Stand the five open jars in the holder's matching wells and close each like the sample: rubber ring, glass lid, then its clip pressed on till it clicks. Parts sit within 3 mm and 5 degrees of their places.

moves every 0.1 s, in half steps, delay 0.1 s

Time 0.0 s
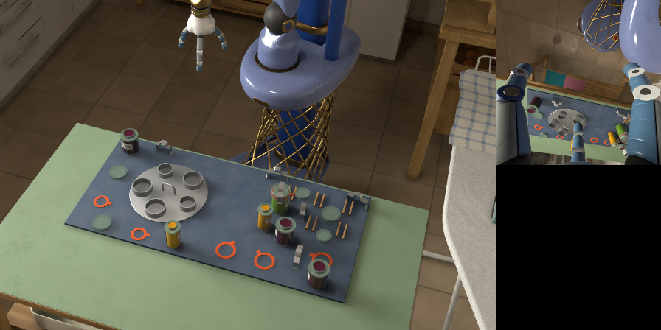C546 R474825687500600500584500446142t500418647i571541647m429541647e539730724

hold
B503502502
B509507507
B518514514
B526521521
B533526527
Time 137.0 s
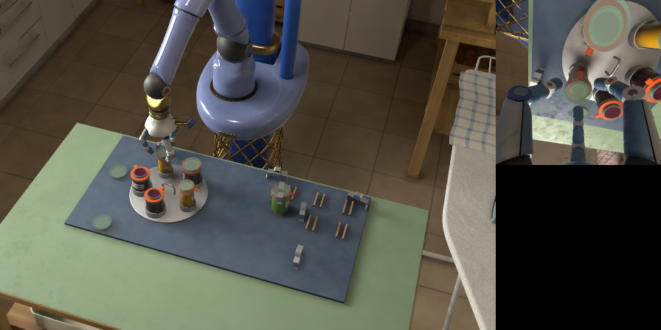C546 R447858610500600500447500415062t500461647i534519647m467519646e483738654

R447470498
R422484498
R407500499
R403516498
R405528497
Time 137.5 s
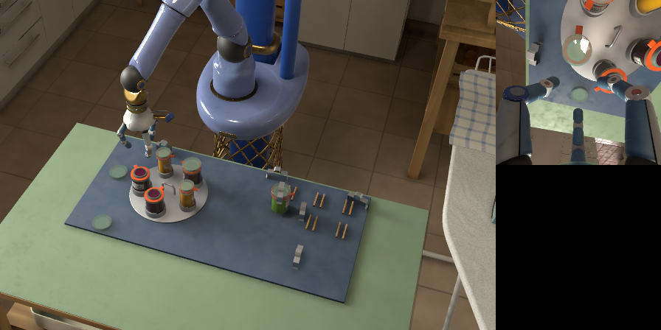C546 R427856609501600500447501415066t500459647i535520647m465520646e474742651

R415546498
R430564499
R456574500
R477572501
R492556501
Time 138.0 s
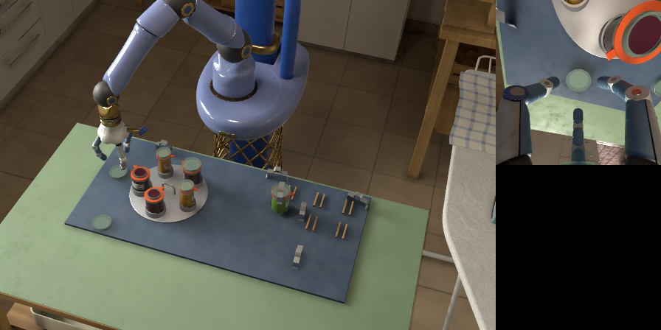C546 R412870610501600501447501415066t500459647i535520647m464520646e462751644

R499538498
R502520499
hold
hold
hold
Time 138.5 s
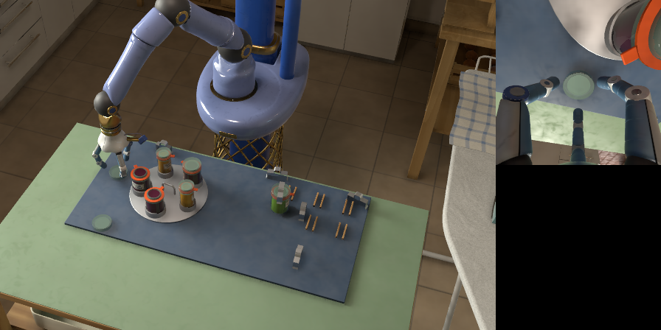C546 R411877610500600500447500415066t500459647i535520647m464520646e458756641

hold
R500510500
R500522500t500503500i498499500m502499500
R500526500t500505500i496498500m504498500
R500522500t500505500i496498500
R500512500t500505500i496498500m504498500
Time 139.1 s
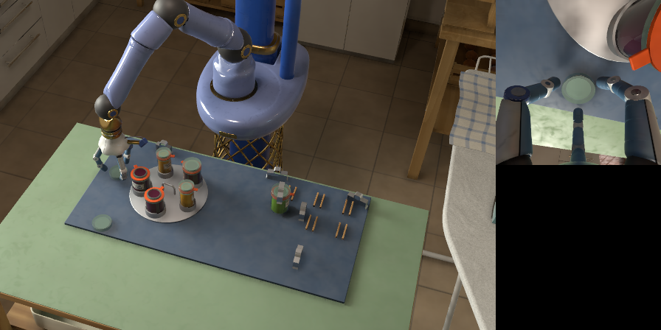C546 R411881610500600500447500415062t500461647i534519647m466519646e457758640

Rt500505500i496498500m504498500
Rt500501500i496498500m504498500
Rt500502500i498499500m502499500
R500502500t500506498i493496498m507496498
Rt500510497i488493496m511494496
Rt500511497i487492496m512493496
R500500500t500510497
R500492500
R500478500
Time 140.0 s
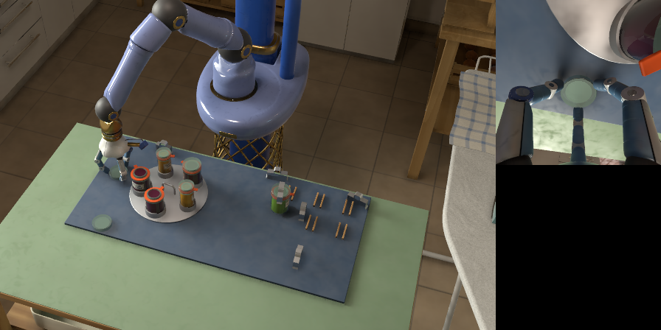C546 R411882610500600500447500415052t500466646i530517646m470517646e456759639

R502456499
R503436497
R513422489
R528414476
R546420462
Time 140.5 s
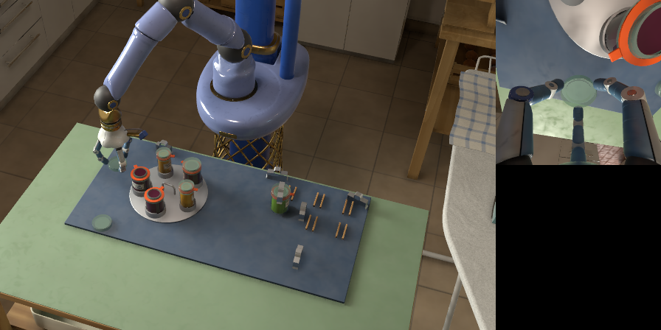C546 R412869608500600500447500415052t500466646i530517646m470517646e462752643

R561440449
R568466442
R564486445
R549504457
R531518473
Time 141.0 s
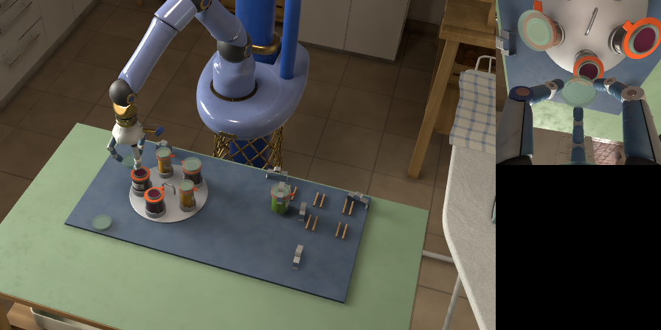C546 R429856594499600500447500415052t500466646i530517646m470517646e474746642

R515518487
R505508496
hold
hold
hold
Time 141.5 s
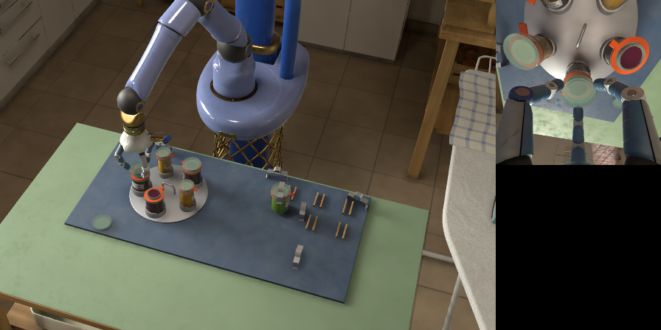C546 R431859592500600500447500415052t500466646i530517646m470517646e474747641

hold
R499506503
R499510504
R501514502
R500514500
R500512500
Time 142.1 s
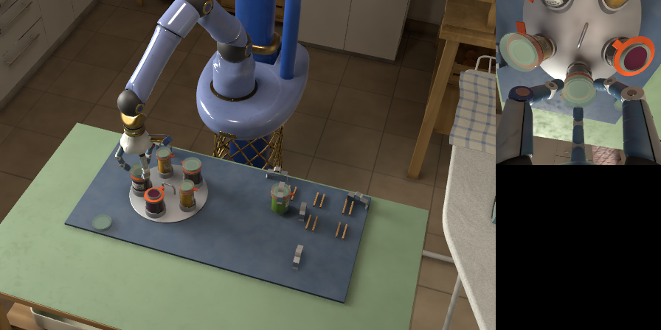C546 R431862592500600500447500415052t500466646i530517646m470517646e473748640

R500508500
R500504500
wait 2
Rt500505499i494496498m506497499
Rt500499500i499500500m501500500
Ri501500500m499500500
Rt500498500i501501500m499501500
Rt500498500i502501500m498501500
Rt500497500i502501500m498501500
Rt500496500i504502500m496502500
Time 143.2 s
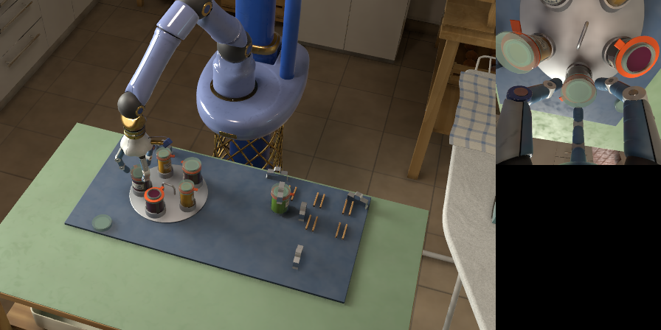C546 R431863592500600500447500415058t500463646i532519647m468519646e473749639

Rt500496500m497502500
hold
hold
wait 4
R500484500
R497468497
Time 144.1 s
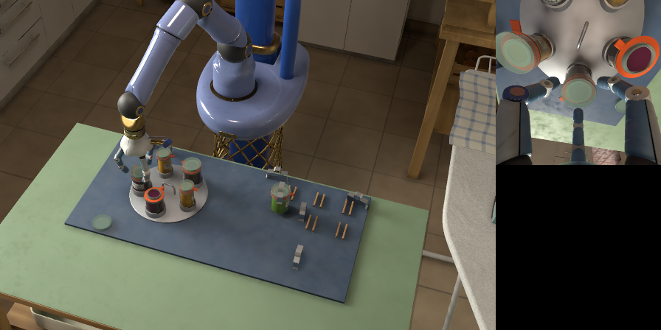C546 R431863592500600500447500415066t500459646i535520647m465520646e473748640

R486460482500494500500
R470462459500488500500
R451480434500484500500
R442500418500484500500
R436516412500484500500
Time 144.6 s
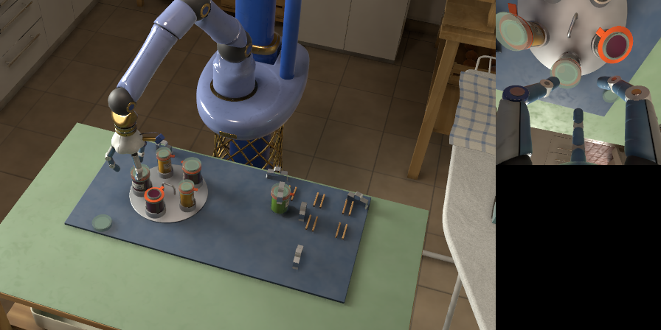C546 R423855582500600500455500411066t500459646i535520647m465520646e468755634

R436528413498486501500
R440542419498486501500
R447556427498486501500
R460568448498488501500
R475574468496490501500
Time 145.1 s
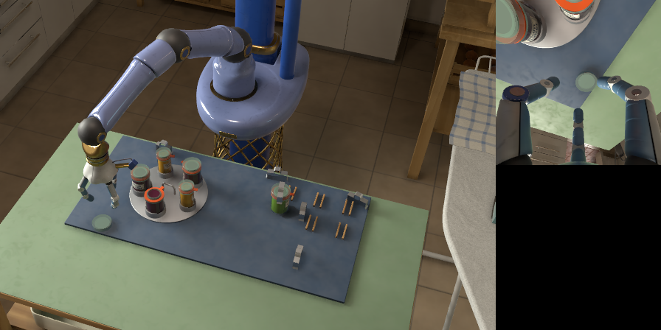C546 R409863562501600501466502406066t500459646i535520647m465520646e457777622

R489560485
R496542493
R499522498
hold
hold
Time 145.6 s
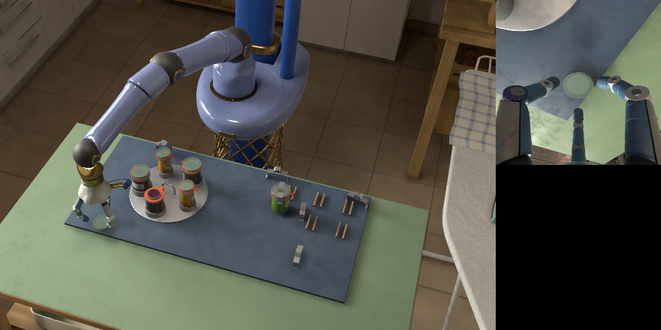C546 R406877558500600500470500405066t500459646i535520647m465520646e454790618

hold
hold
R501512502
R499524503t500503500i498499500m502499500
R498528501t500505500i496497500m504498500
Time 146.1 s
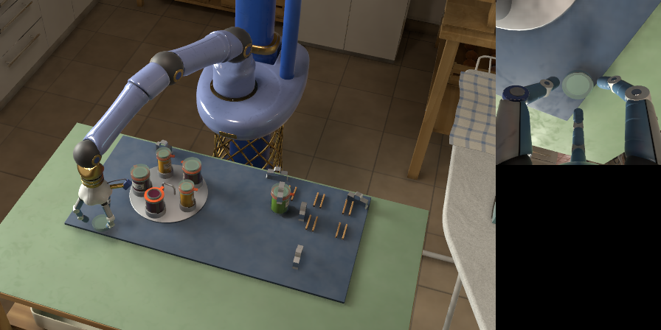C546 R406878558500600500470500405066t500459646i535520647m465520646e454791618

R500522500
R501514502t500505500i496497500m504498500
Rt500505500i495498500m504498500
R500500500t500502500i499500500m504498500
Ri498499500m500499500
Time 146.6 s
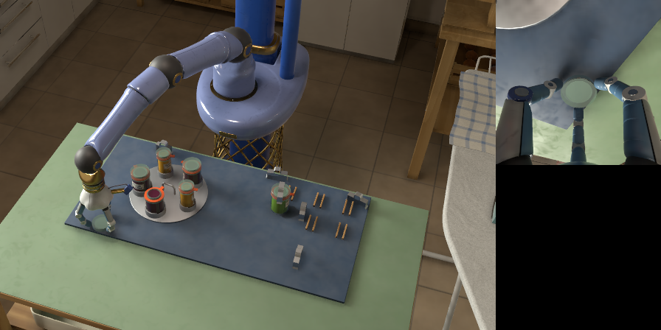C546 R406882558500600500470500405055t500465647i531518647m469518646e453792618

Rt500504499i494496498m505497499
Rt500509498i489493497m510494497
R500498500t500511497i486492496m513493496
R500486500500498500500
R502470499
R509450503500496500500i488493496
R521436508500494500500
R543430516500490500500
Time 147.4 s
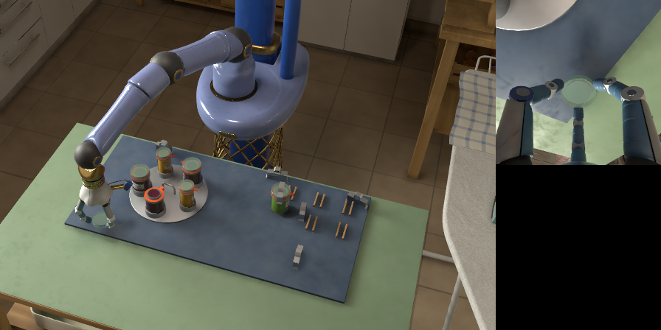C546 R406877558500600500472500404052t500466647i530517647m470517646e454788619

R564434523502488499500
R579442529502486499500
R586450531502486499500
R590458530502486499500
R590466530502486499500
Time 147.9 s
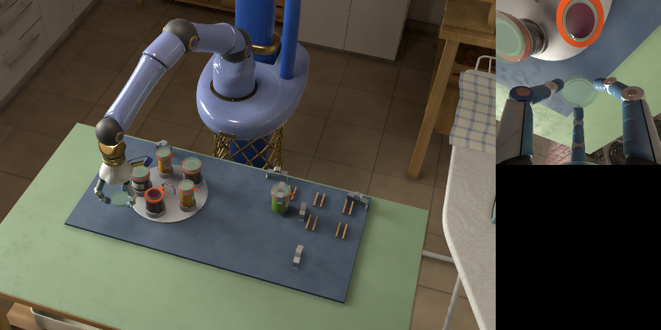C546 R423860564499600499482499402052t500466646i530517647m470517646e465765626

R583480530501486497500
R571494525501486497500
R547510516502488499500
R525520507502492499500
R509516503
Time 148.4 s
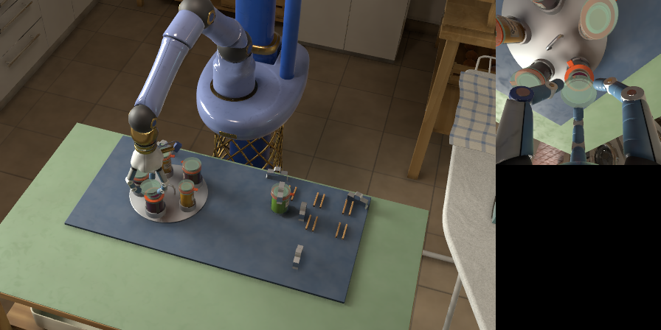C546 R443857571499600500495500400052t500466646i530517647m470517646e476753632

R503506501
hold
hold
hold
R498506501
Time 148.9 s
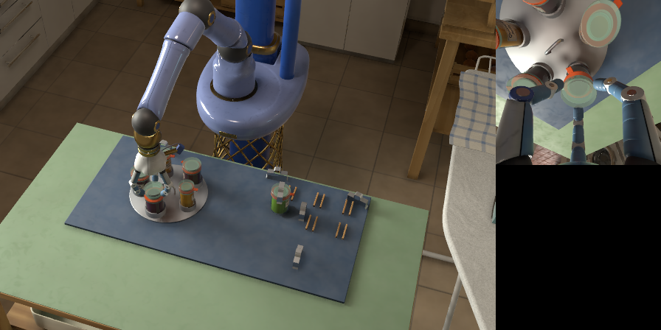C546 R444859571500600500496500400052t500466646i530517647m470517646e475753632

R498512501
R500514500
R500514500
R500512500
R500510500
